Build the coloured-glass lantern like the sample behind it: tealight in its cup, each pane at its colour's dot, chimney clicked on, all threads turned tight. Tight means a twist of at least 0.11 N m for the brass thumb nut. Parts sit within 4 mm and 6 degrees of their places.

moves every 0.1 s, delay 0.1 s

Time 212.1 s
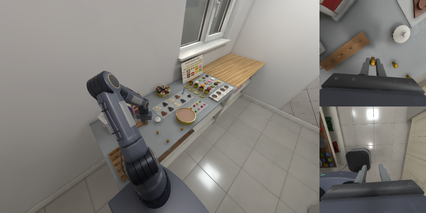C546 R612623228500600500567500426036e563539172 L469679376500600500600500500018e447558333 E547546

L456478494500449500500
L455478494499449500500
L454478494500447500500
L455478494500448500500
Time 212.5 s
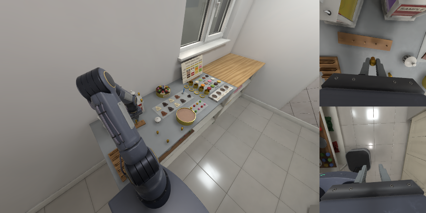C546 R612623228500600500567500426036e563539172 L452670373501600500574500567018e448550324 E547546

L456478493500449500500e501492486
L456478493500449500500e499494488
L456478494500448500500
L455478494500447500500
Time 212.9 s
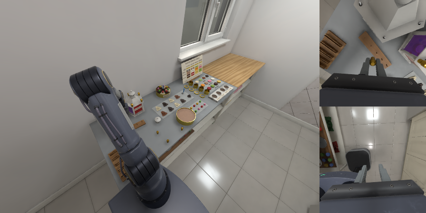C546 R612623228500600500567500426036e563539172 L433661371501600500509500600018e448547318 E547546

L455478494500448500500
L454478494500448500500
L454481494500448500500
L456487493500449500500
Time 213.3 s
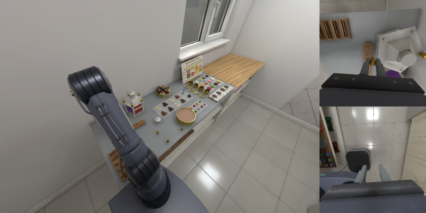C546 R612623228500600500567500426036e563539172 L415652369501600501439500579018e449546317 E547546

L465499495500457500500
L476509496500466500500e488511507
L488514498500480500500e490509505
L496511499500492501500e494505503
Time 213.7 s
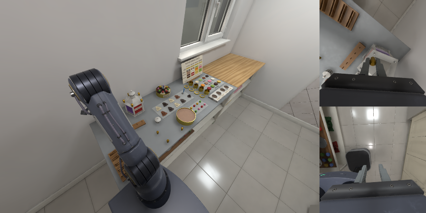C546 R612623228500600500567500426036e563539172 L400651367501600501404501529018e445549320 E547546

L500505500
hold
L500500499500500500500
hold
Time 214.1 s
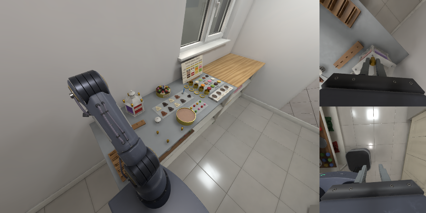C546 R612623228500600500567500426036e563539172 L399654367500600501403500522018e443551320 E547546

L500499499
hold
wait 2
L501505500
L501511501
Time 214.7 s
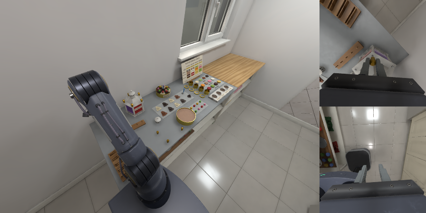C546 R612623228500600500567500426036e563539172 L399654367500600501402500522018e443551320 E547546

L501514501
L500513500
L500511500
L501508499
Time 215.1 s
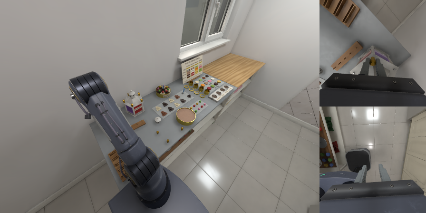C546 R612623228500600500567500426036e563539172 L399660368500600501402500522018e442553322 E547546

L501505499
hold
hold
L501500499500514500500
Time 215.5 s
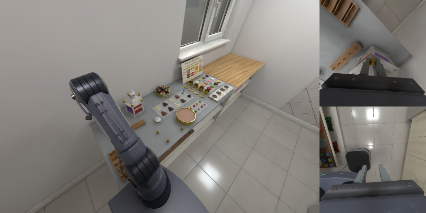C546 R612623228500600500567500426036e563539172 L399661368500600501402500522018e441554323 E547546

L501500499500530500500
L501500499500545500500
L501500499500553500500
L501500498500558500500e490502492
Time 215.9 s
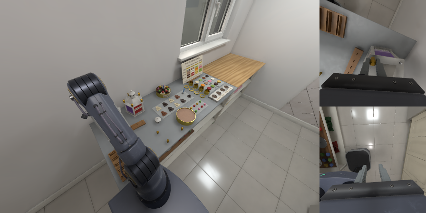C546 R612623228500600500567500426036e563539172 L399661368501600501422500563018e440554322 E547546

L501500498500560500500
L500500498500560500500
L500500498500561500500
L500500498500559500500e490503492
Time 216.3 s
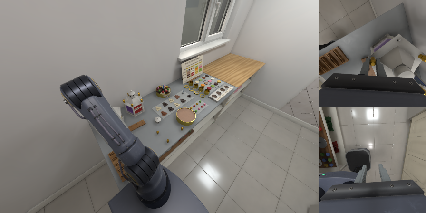C546 R612623228500600500567500426036e563539172 L399661368501600500496500600018e437554319 E547546

L500501498500559500500
L500501498500561500500
L500501499500560500500
L500501499500561500500
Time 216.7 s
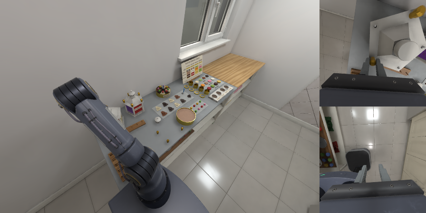C546 R612623228500600500567500426036e563539172 L399661368501600500572500570018e434555316 E547546

L500501499500560500500
L500501499500560500500e498501499
L500501499500560500500
L500501499500560501500e501500501
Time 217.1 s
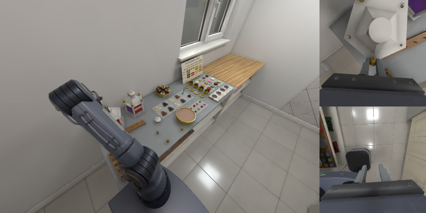C546 R612623228500600500567500426036e563539172 L399661368500600500600500492018e431556314 E547546

L500501499500559500500e501500501
L500501499500559500500
L500501499500560500500e500500501
L500501499500560500500e502499503
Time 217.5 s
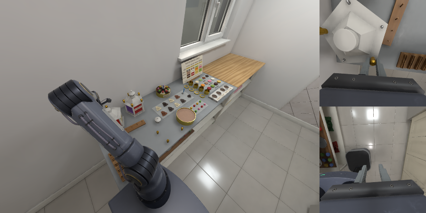C546 R612622228500600500567500426036e563539172 L399661368500600500560500420018e431556314 E547546

L500501500500559500500
L500501500500561500500e500501500
L500501500500559500500
L500501500500550500500
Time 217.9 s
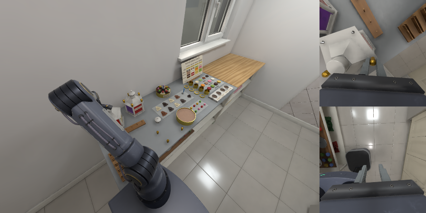C546 R612623228500600500567500426036e563539172 L399661368500600500480500402018e431556314 E547546

L500501499501539500510
L500501499501523500509
L500501499500509500500
hold
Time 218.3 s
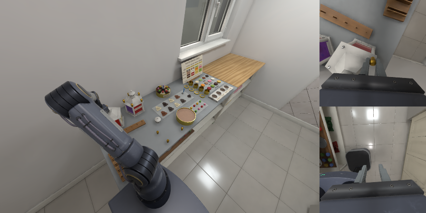C546 R612622228500600500567500426036e563539172 L399661368500600501438501422018e430556312 E547546

hold
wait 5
L501499500
hold
hold
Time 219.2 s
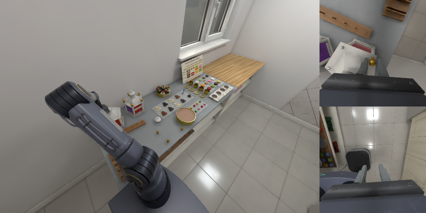C546 R612622228500600500567500426036e563539172 L399662368500600501438501422027e430556312 E547546

hold
L501499499500485500500
L501499499500469500500
L501499499500453500500
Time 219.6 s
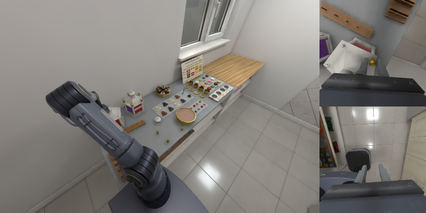C546 R612622228500600500567500426036e563539172 L399662368500600501449501414027e430556313 E547546

L500500499500444500500
L500500499500440500500
L500499499500438500500
L500499499500438500500
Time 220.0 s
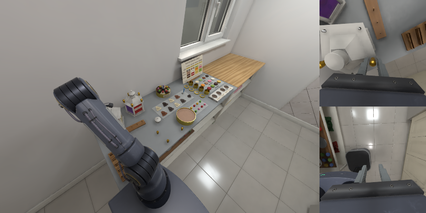C546 R612622228500600500567500426036e563539172 L399662368500600500524500403027e434555316 E547546

L500499499500438500500
L501499500500438500500e505500507
L501499500500438500500
L500500499500437500500
